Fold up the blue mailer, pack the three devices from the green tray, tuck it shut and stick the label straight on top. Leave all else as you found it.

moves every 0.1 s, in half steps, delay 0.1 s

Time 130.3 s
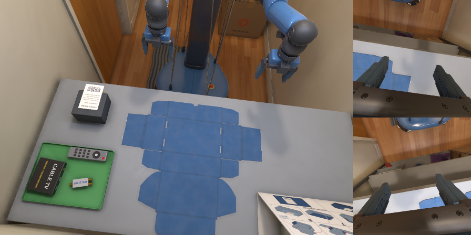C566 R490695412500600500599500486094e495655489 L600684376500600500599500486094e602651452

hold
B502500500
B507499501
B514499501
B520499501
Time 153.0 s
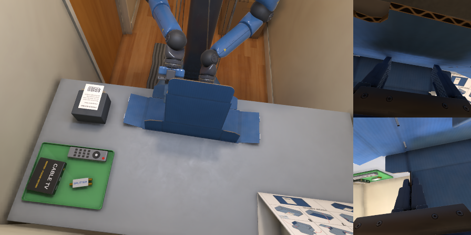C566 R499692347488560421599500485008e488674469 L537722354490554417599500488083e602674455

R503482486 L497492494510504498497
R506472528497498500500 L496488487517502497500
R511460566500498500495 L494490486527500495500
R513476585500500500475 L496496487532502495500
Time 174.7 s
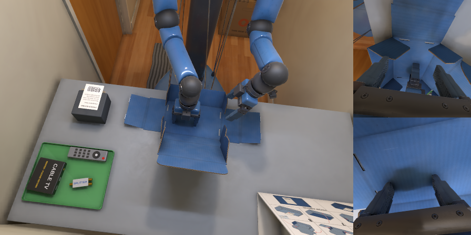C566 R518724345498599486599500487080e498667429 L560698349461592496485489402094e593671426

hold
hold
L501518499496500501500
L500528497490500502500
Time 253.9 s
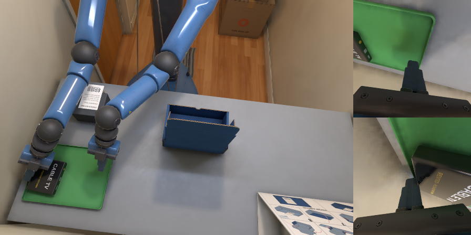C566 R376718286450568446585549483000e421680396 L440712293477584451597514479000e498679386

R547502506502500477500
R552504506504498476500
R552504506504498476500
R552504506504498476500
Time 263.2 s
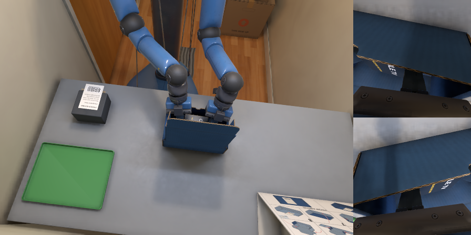C566 R512718337511586450599485495000e462676432 L544718333477586455597515479000e544688435

R494500500
hold
hold
hold
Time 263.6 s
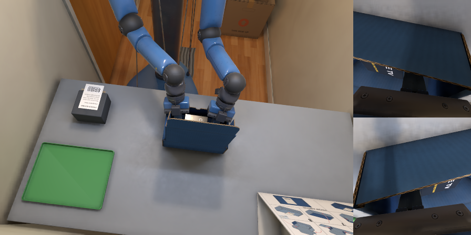C566 R512718337511586450599484495000e462676433 L544718332477586455597515479000e545688435

hold
hold
L497498500
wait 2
R500464508 L503464508
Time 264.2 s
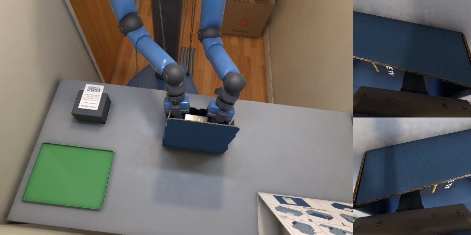C566 R512718337511586450599484495000e462676433 L544718332477586455597515479000e545688435

R496430518501502501500 L507430518
R486426531500504508500 L524426526498496493500
R475434540500508517500 L540434533496492485500
R467440546500512520500 L549440536495490482500
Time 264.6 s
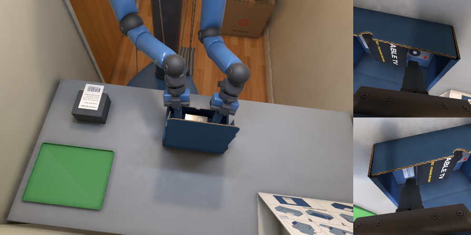C566 R510705342507586450599489493000e462677435 L548705337481587454597511481000e545688435

R465446544500506523500 L549446533495496479500
R476468527502470535500 L530468521494530466500
R492490509505432547500 L510490507494568455500
R499500499506416551500 L501500499495584451500
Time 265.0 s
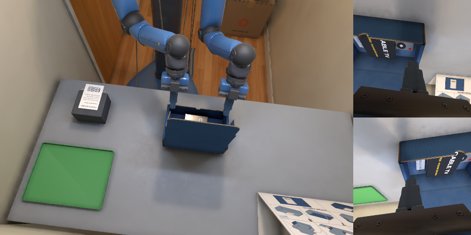C566 R504696350494587450599511507000e463678436 L556696343493587450594489467000e545688437

R499500499506412551500 L501500499494588449500
R500500500506412551500 L500500500494588449500
R500500503506412551500 L501500501494588449500
R500498503506412551500 L500498500494588449500
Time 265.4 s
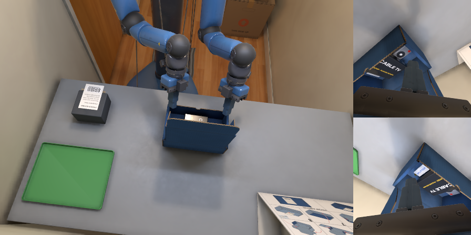C566 R504696349493587451562542566000e464677436 L556696342493587451542458420000e545688437

R500498500505418547500 L500498500494582452500
R499500499503450528500 L500500500497550472500
L500500500498516490500
R500500500
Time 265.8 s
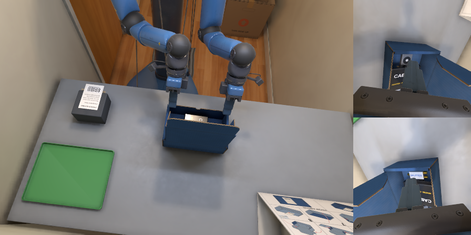C566 R504696349493587451512550586000e464677436 L556696342493587451488450414000e545688437

hold
hold
B498505501
B495513504
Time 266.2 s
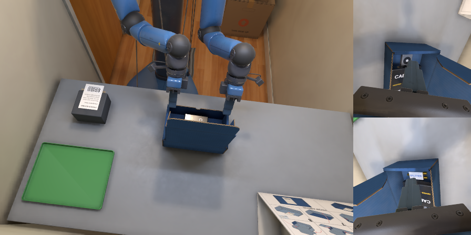C566 R505696349494587451512549586000e465677436 L557695343494587451488450414000e546688437

B491522507
B488530510
B486535511
B485538512
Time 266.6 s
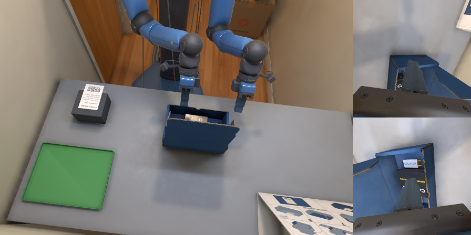C566 R522696352495587451510550586000e479677438 L574696347495587450491450414000e560688441

B485538512
B486537511
B488532510
B490526509
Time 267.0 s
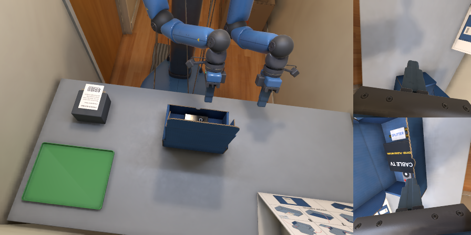C566 R546696357497587450506550587000e498677440 L598696353497587450494450414000e579688446

B493519506
B496510503
hold
hold
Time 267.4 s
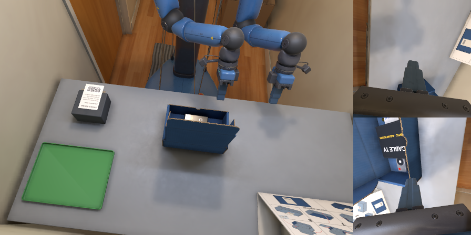C566 R551696358497587450505550587000e504677441 L603696355497587450495450413000e585688448

hold
hold
hold
hold
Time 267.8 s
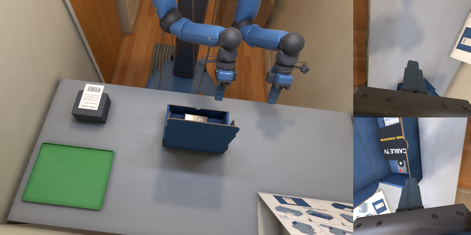C566 R551696358497587450506550587000e503677441 L603696355497587450495450413000e584688448

hold
hold
R490500499501500499540 L491496497500500500540
R460500495507500493540 L466480486494500500540
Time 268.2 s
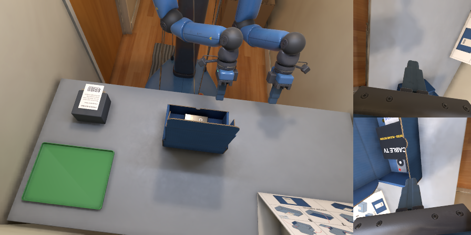C566 R550696358498587451506549587000e503677441 L602695355497587450495450413000e584688448

R428502491513498487540 L437464473486502500540
R411502489514498486540 L423458467484502502540
R405502489514498486540 L420456467484502502540
R408502489515498484540 L420456464484502502540
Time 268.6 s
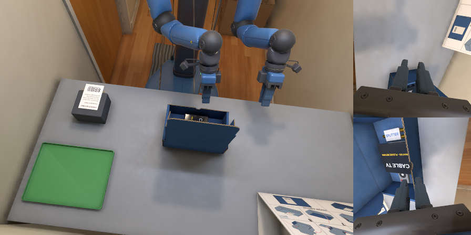C566 R529696355509592461510538592038e493680441 L584686347496580440494440420042e582688446

R411502489515498484540 L423458464484502502540
R411500489514498486531 L425458466483504503531
R411502489514498486500 L425458469483504503500
R412504484515498484500 L425456469484502502500
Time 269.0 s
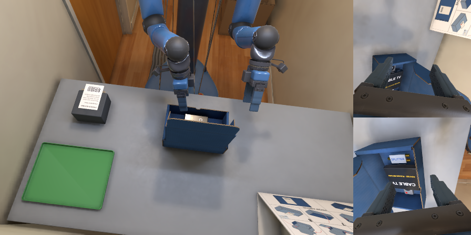C566 R511697353520593470512528595076e483681438 L569677340494573432494431427080e579687441

R415508476515498484500 L423456467484502502500
R433518457517498486500 L422458466484502502500
R458530443518498487500 L422458466484502502500
R479530452524500490500 L426458464484504502500
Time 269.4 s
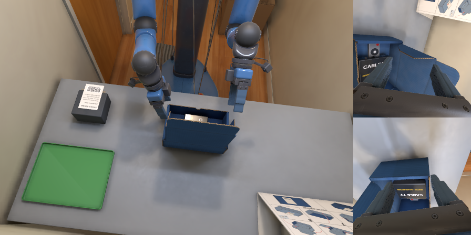C566 R496702343533593486513511599076e475676428 L550667332492563423494422437080e573685434

R493528473527500495500 L427458466484504502500
R498530490518500498500 L425456469484502502500
R500532500 L423458467484502502500
R500520503 L427464463484502502500
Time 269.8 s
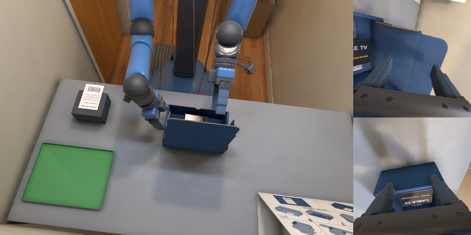C566 R496706341535594495513500599075e474671421 L533657325490553416494416447080e565681427

L436478452486502500500
L458510434492502500500
L482534427
L496528452
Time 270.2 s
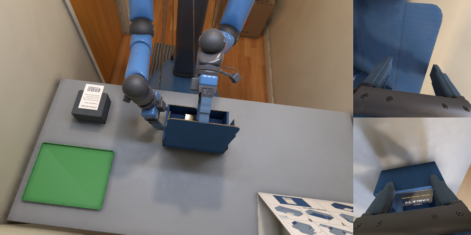C566 R496706341536593495513500599075e474671421 L525660312489549414493413451080e560677421

hold
L501502496
L500502497
L501504496
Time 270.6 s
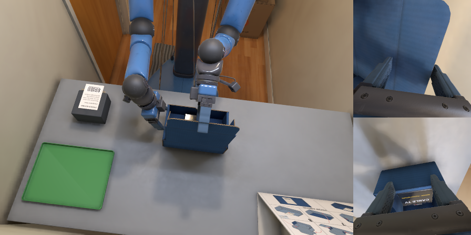C566 R496706341536593495513500599075e474671420 L525660311489549413493413452080e560677420

L503516491501500501500
L503526486499500501500
L503516494484500502500
L504506510472500503500
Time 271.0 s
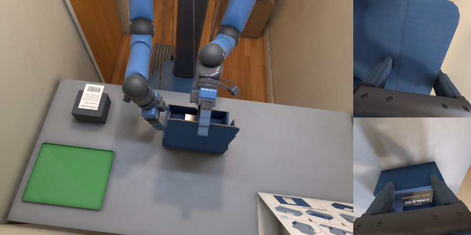C566 R496706341536593495513500599075e474671421 L525662310488541410495409459082e562679423

L505508518466500503500
L505514524465498505500
L506530537465498505500
L508548547465500505500
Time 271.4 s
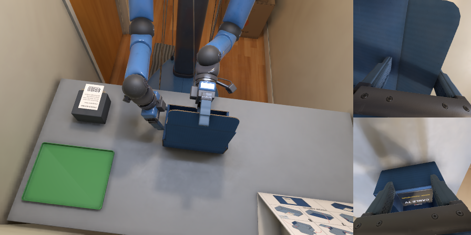C566 R496706341536593495513500599075e474671420 L526662317488516402498401484084e568685438

L508568538472500503500
L507578521479500502500
L505564521494502500500
L505560538518500498500
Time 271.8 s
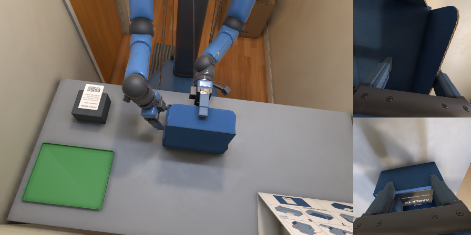C566 R495706341536593495513500599075e474671421 L527677326487503401500400497081e575688450

L506554554534500497500
L508550564538500495500
L507552565541500495500
L507552559541500495500
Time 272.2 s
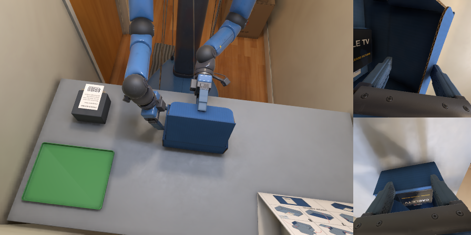C566 R495706341536593495513500599075e474671420 L529686340488529405497404471081e579689459

L506554554541500495500
L505556549541500495500
L505556544541502495500
L503554537541502495500
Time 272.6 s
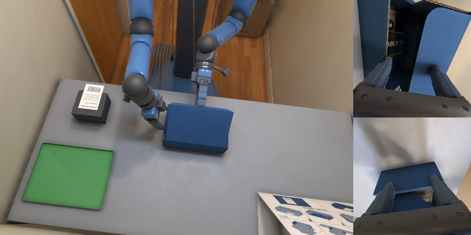C566 R495706341536593495513500599075e474671421 L531696352489555417493416445080e581689462

L503542523532500495500
L500522506
hold
L500508494
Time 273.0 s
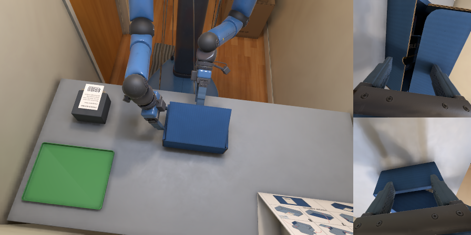C566 R495706341536593495513500599075e474671421 L531700354490562422492422438080e581689461

hold
L501518499510500498500
L503534506517502497500
L504548510523502497500
L504560513528500497500
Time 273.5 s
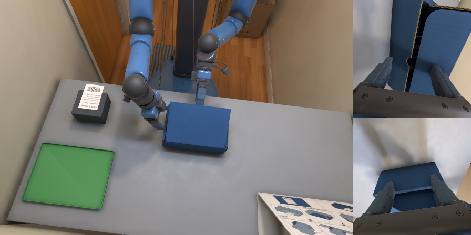C566 R495706341536593495513500599075e474671421 L531704356490568427491426433080e581689461

L505542518523500497500
L506508525513500498460
L510470513507498498460
L514438480506498500460
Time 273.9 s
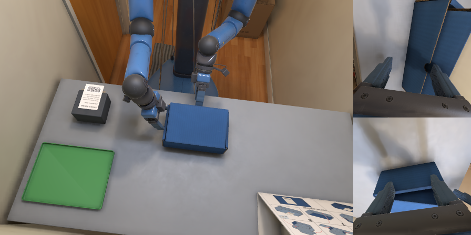C566 R495706341536593495513500599075e474671421 L533707362491577436489436424080e581689461

L515420456506500500500
L515418450504500499460
L508440438507500498460
L497472417507500498460
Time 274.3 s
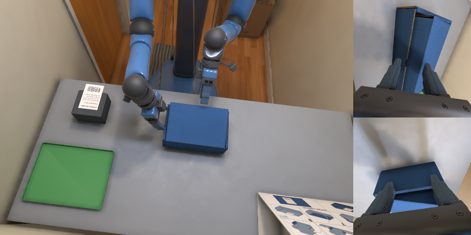C566 R495706341536593495513500599075e474671421 L536692353491579439489438422040e572687445

L493512427507500498500
R500518503500500503460 L495550462
R493502510492502506460 L497562486503498500500
R483474523476504510460 L501556496
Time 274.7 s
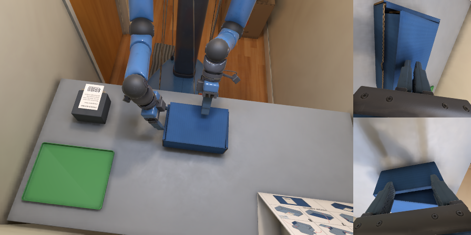C566 R495706341536593494513501599075e474673423 L535697341492582443489442419000e570686439

R461462537466504512500 L500544500
R433476552466506515500 L500532503
R417494556466508515469 L504500501500502500500
R413500555466506515500 L511458494501504499500
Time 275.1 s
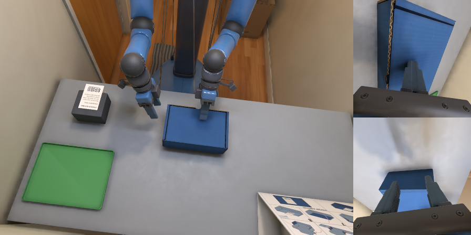C566 R482701352524592468516529594035e472683442 L535704341492582443489443419000e571686441

R412500554466506515500 L522448483501512499500
R413498555466508515500 L535472473503524500500
R415498557465508516500 L543490467503530500500
R415498557466508518500 L548494465503532500500
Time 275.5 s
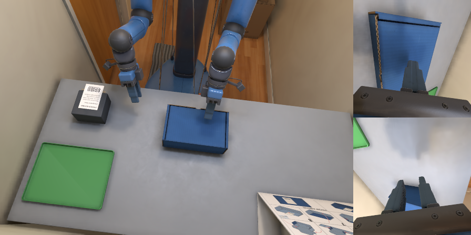C566 R465701363513584447517551584030e472689467 L541697336485583446478444420000e572685434

R415498557468508516500 L548494465503534497500
R413498555466508515500 L545494465503532497500
R412500554465508516500 L545494465503532500500
R420500551468508516500 L545494465503532500500
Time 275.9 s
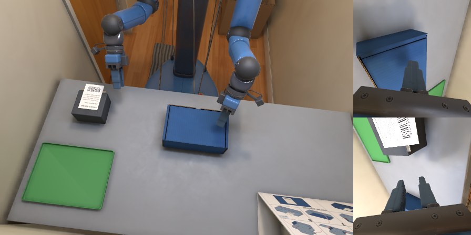C566 R446700375501568427513573567030e481688487 L551695328473584453458446427000e577682425

R452500532480506509500 L534496474501524499500
hold
hold
hold
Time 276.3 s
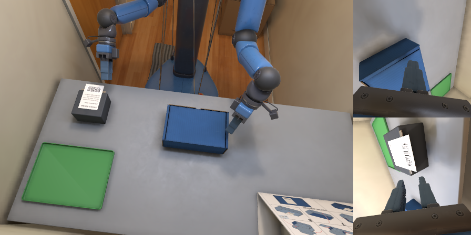C566 R438700381495559419511581558030e486687491 L557695324467585458448447433000e579680420

hold
hold
L503500500
hold
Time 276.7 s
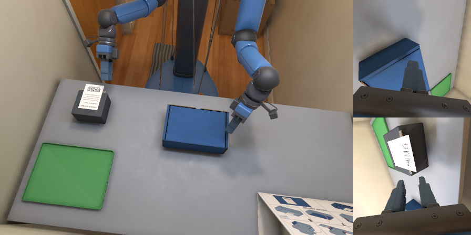C566 R437700381495559419511581558030e486687491 L556695324467585458448447433000e579680420

hold
R500500500 L500500500
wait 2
R500500500
R500500497 L500500497 B499500500
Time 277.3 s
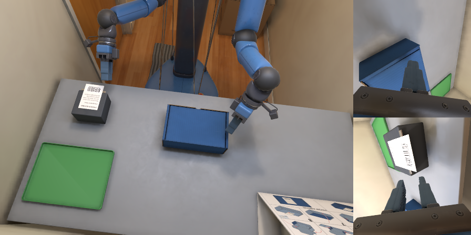C566 R437700381495559419511581558030e486687491 L557695324467585458448447433000e579680420

R498500493 L500500492 B496500500
R498500490 L498500487 B494500501
R498498487 L497498486 B492500501
R497498483 L497498483 B491500500
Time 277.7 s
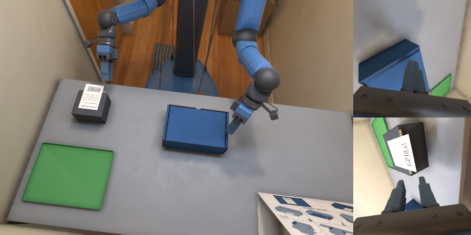C566 R438701381495559419511581558030e484687492 L557695323468585458448447433000e579678421

R498498479 L495498479 B489499500
R498500476 L495498473 B487499501
R495500473 L495500473 B486500501
R495498473 L495498473 B485500501
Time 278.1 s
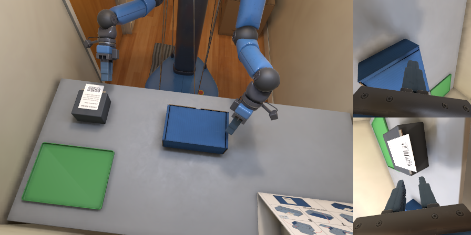C566 R437701380495559419511581558030e481688493 L556695323468585458448447433000e579676422

R498498473 L497498472500502500500 B485499501
R497498472 L495498470 B485499501
R495500473 L495500470 B485500501
R495500473 L495500470 B486500501
